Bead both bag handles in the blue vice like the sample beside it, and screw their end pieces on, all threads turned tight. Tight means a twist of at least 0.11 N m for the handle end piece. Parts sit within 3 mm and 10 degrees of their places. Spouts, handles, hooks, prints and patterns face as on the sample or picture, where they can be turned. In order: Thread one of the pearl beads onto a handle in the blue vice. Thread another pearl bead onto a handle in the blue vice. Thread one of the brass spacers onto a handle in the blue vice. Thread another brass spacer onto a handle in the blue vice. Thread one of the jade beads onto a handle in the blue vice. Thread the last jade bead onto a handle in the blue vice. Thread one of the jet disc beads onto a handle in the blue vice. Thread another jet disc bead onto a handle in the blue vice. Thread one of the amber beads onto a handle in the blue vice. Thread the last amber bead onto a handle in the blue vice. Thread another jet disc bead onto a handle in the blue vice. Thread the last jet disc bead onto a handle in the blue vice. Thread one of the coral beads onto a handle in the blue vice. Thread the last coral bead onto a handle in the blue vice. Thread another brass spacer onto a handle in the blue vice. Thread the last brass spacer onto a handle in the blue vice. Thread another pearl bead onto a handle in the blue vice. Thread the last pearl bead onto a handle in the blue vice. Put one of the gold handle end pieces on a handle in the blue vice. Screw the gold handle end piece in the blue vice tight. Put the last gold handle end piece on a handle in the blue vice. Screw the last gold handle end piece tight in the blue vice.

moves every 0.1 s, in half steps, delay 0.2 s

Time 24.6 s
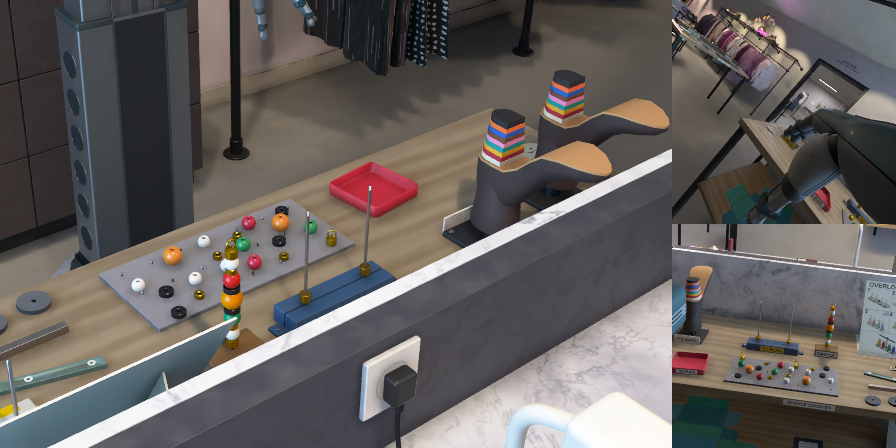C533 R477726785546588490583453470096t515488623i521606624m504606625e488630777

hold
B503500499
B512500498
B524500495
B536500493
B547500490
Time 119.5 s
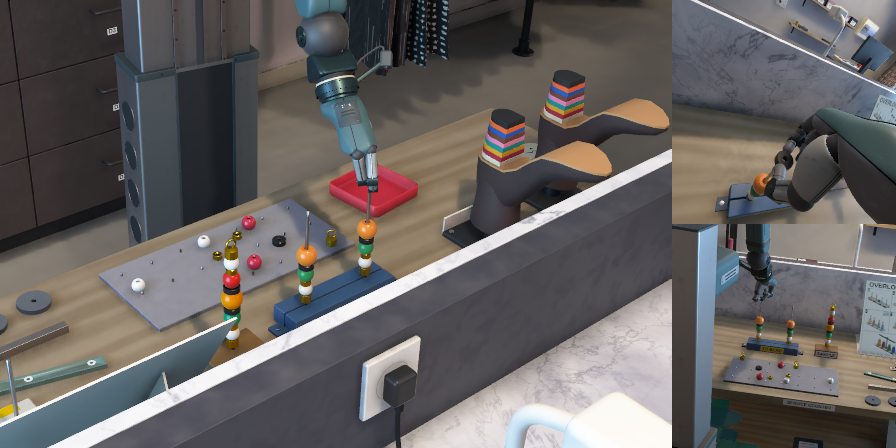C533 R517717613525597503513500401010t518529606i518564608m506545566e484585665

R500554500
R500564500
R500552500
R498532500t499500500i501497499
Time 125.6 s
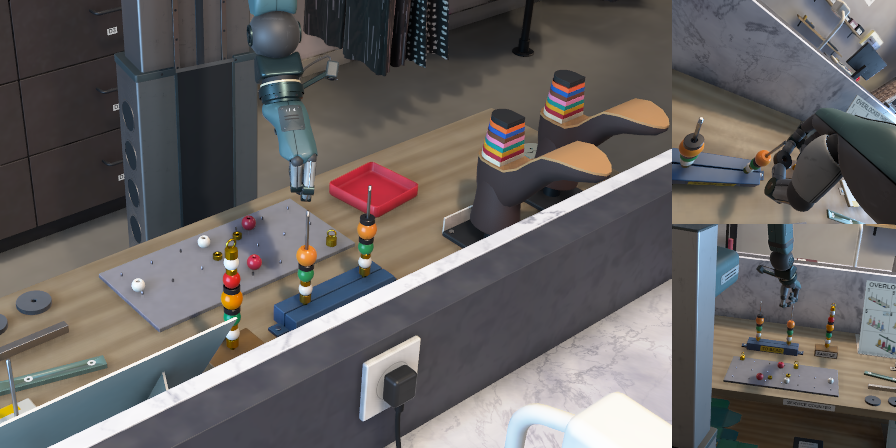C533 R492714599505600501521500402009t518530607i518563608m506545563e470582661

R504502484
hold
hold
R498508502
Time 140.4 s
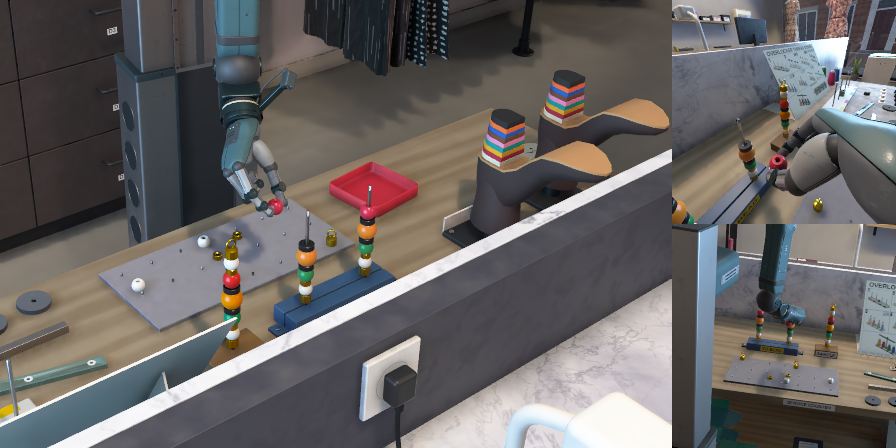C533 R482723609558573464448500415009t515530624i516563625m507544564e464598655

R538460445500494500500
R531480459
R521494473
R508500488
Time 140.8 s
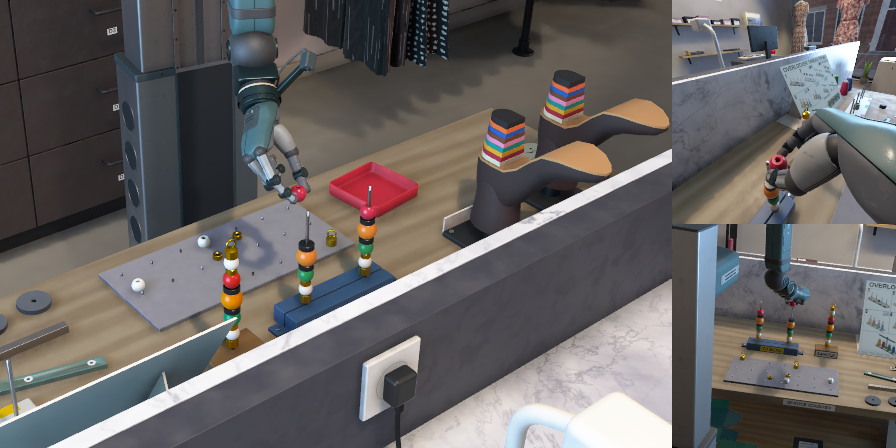C533 R491710596560573467452500412010t515530624i516563625m507545563e467588659

R502500496500500500500
hold
hold
R498506502
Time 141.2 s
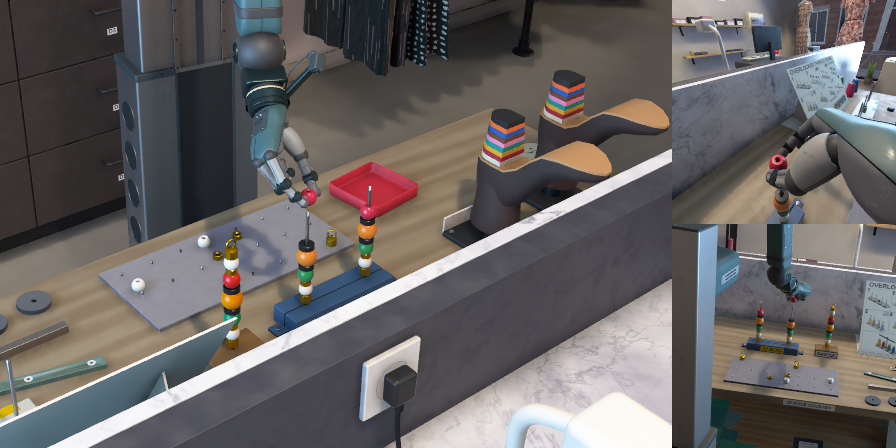C533 R493709593560573468453500412010t515530624i516563625m507545563e468588659

R498514502
R500518500
R500520500
R500526500
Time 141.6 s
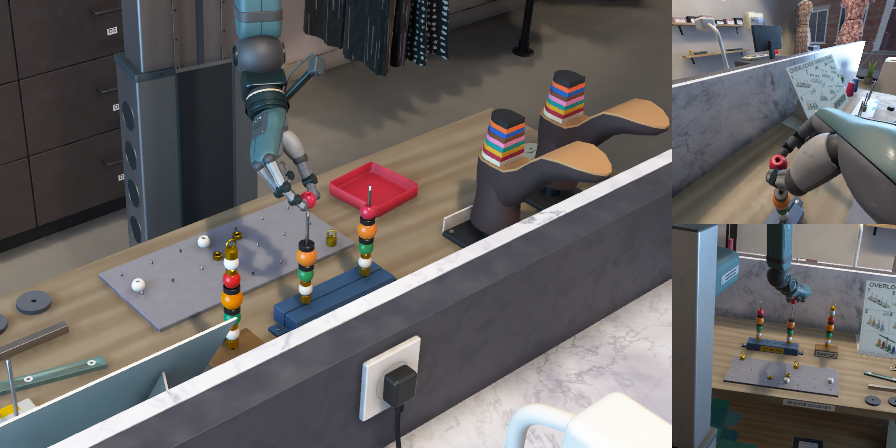C533 R493712594560573468452500412010t515530624i516563625m507545563e468590658

R500534500
R500548500
R498554500
R498544500
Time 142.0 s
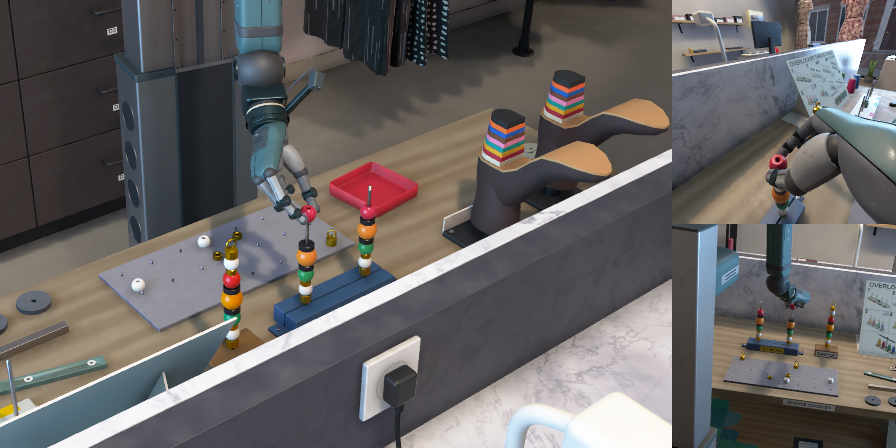C533 R493719594560573468453500412010t515530624i515563625m507545563e468597657

R498530500t501510498i501490498
R500514500t500503499i500497499
R500506500t500499500i500501500
Rt500497500i500503500
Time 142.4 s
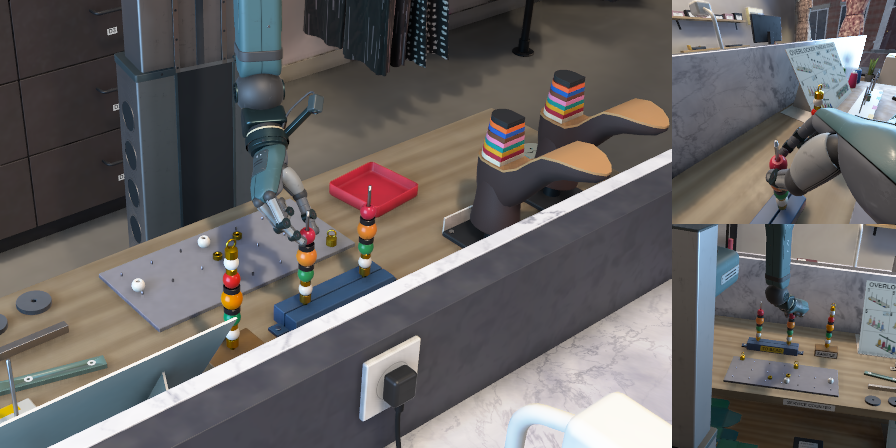C533 R493727594560573468452500412010t515529624i515564625m507545563e469604656

Rt500495500i500505500
Rt500493500i500507500m500498503
Rt500495500i500505500m500500506
Rt500498500i500502500m499500507
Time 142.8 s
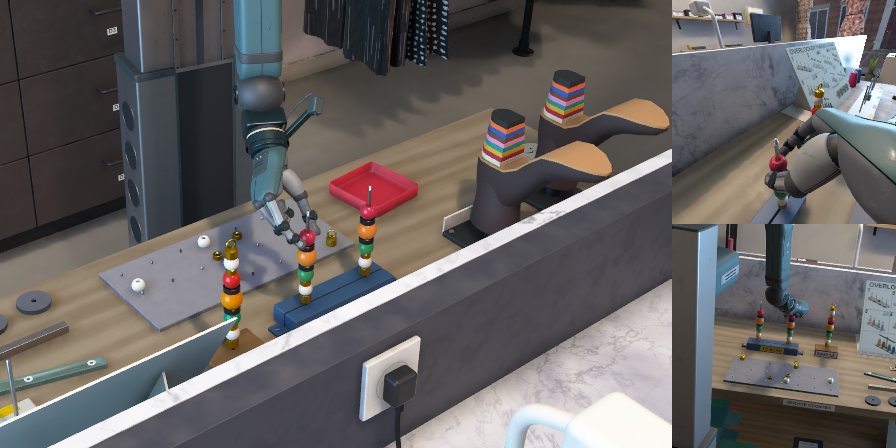C533 R493727594560573468452500412018t515524624i515569625m507545564e469604656

Rt500499500i500501500m500499505
Rt500493501i499509501m500500502
Rt500481502i499521502m500500502
Rt500472500i500525500m500500503
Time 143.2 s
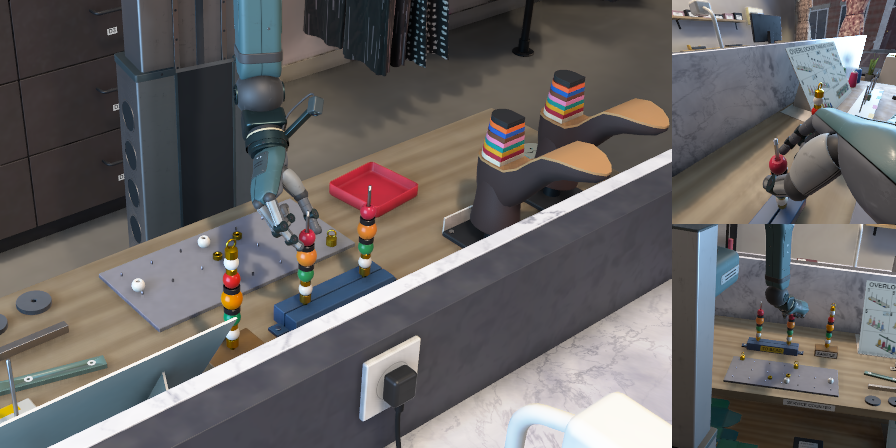C533 R493727594560573468452500412024t515520625i515574626m507544571e469604656

Rt500474497i501523496
Rm500500502
Rt501493498
hold
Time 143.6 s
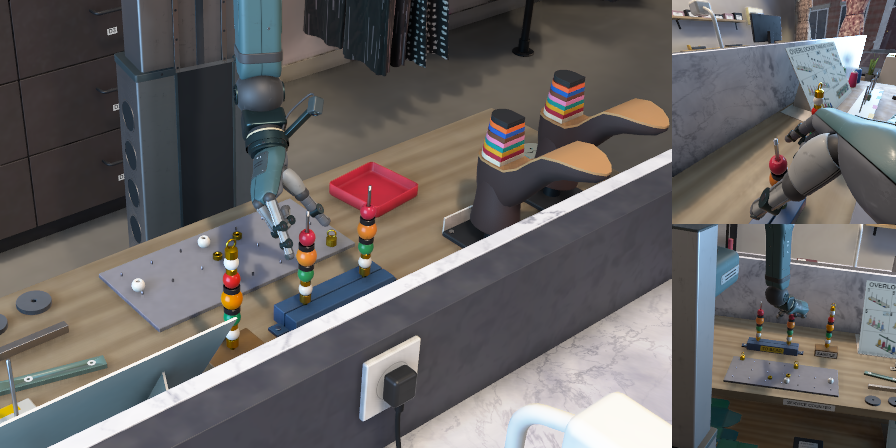C533 R493727593560573468452500412067t514490624i515601625m506544574e469604656

hold
R492502510
R481506520500502500500t500510501i500495500
R471516539500502502500t500516500i500489500
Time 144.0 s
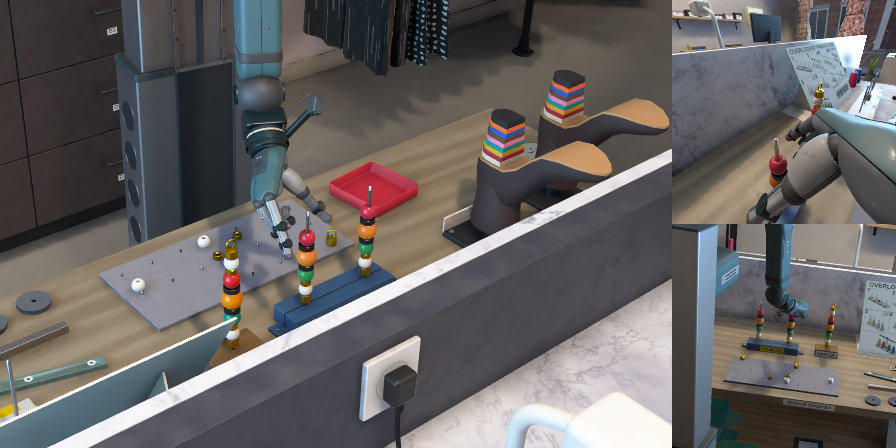C533 R493727594560573468452500412070t515488623i515601625m506544574e468604656

R464526557502502504500t500515497
R460536573504498510500t499512491i500495497
R458540583506496514500t500513484i500491486
R456542587508494516500t501511486i501488482
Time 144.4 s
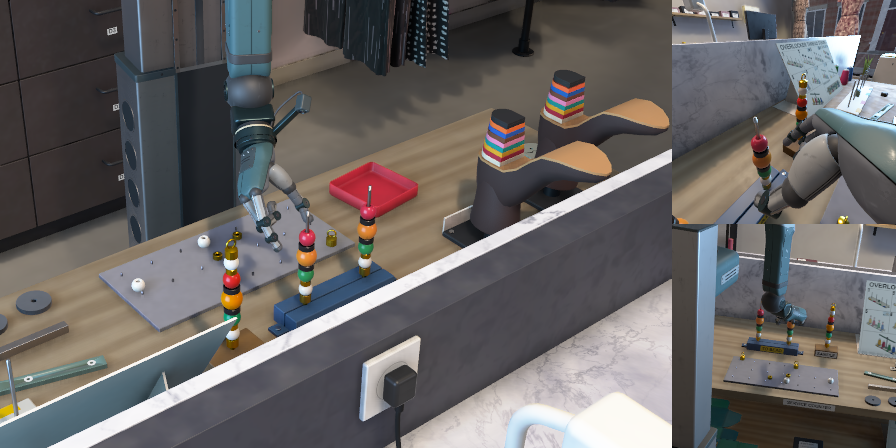C533 R485732605557576468452499412045t516507620i515590625m506544574e466607655

R458542585510492518500t501512491i501490486
R458544585510492518500t501510497i502491494
R458544585510492518500t500505499i501490499
R458544587510492516500t500501500i501495500
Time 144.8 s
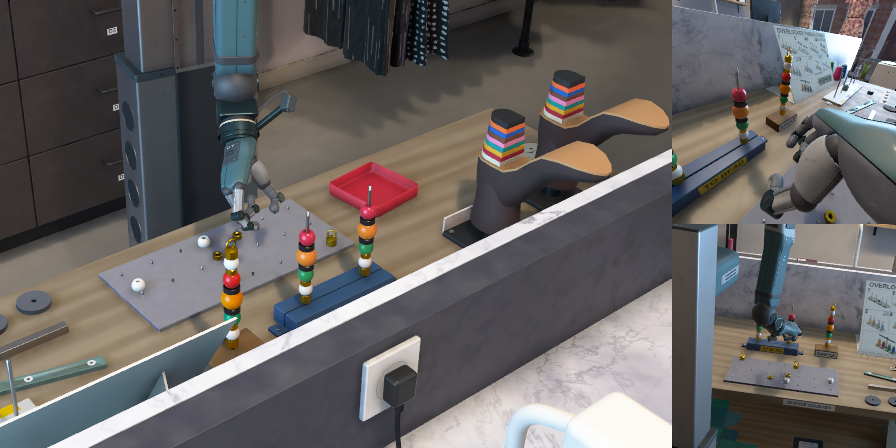C533 R475741624548584475456498410023t517522606i516575608m506544574e462612654

R458542585510494516500i500496500
R462538577508496512500
R466534567506498510500t500503500
R475524549504500506500
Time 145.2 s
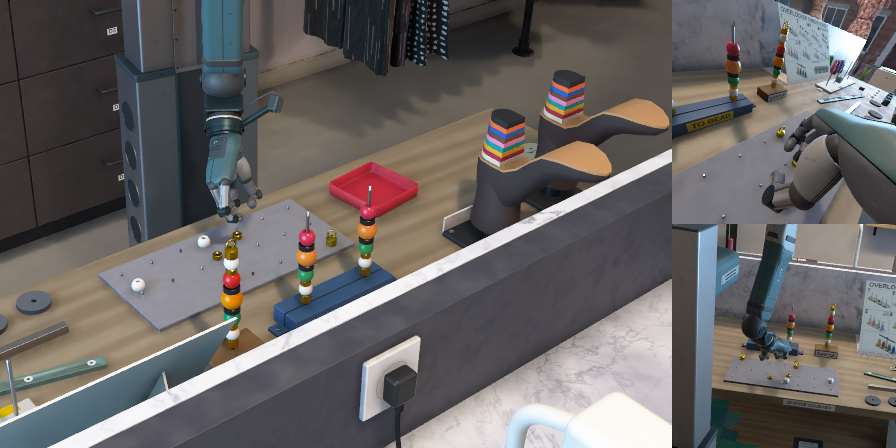C533 R466750642539591483460499408018t517523607i517568608m506544574e457620654

R483514530t500502499i500497499m500500499
R492506514502502500500t500502500i500499500m499500500
Rt500501499i500498499m500500499
Rt501500500i500501500m500500501
